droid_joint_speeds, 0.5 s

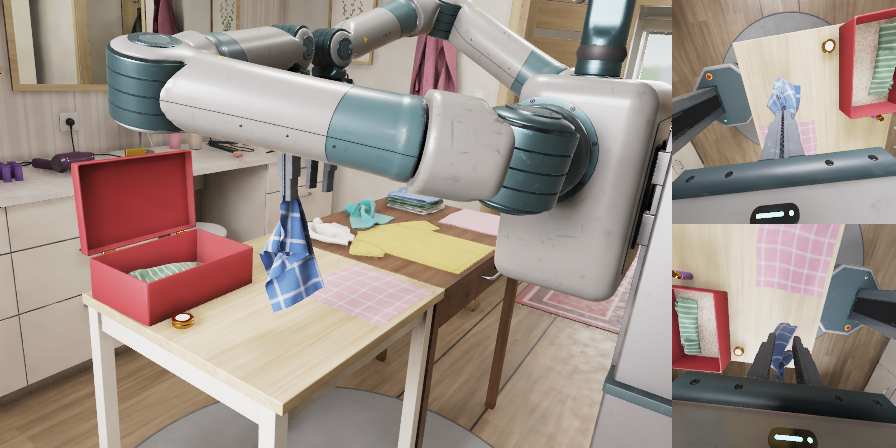R joints 121 11 -111 104 -61 68 172, 508 43 297, -1 5 -100, -100 0 1, 30. L joints 98 36 -82 117 102 -95 -8, 509 135 293, 0 -6 -100, 100 0 0, 2. Torso joints 721. Base. Camera -111 859 534, 55 -78 -30, -80 -59 7

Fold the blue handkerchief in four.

[-0.01, 0.12, 0.02, 0.08, -0.04, 0.07, -0.28, 0.77, 0.00, 0.00, 0.00, 0.00, 0.00, 0.00, 0.00, 0.96, 0.000, 0.000, 0.000, 0.000]
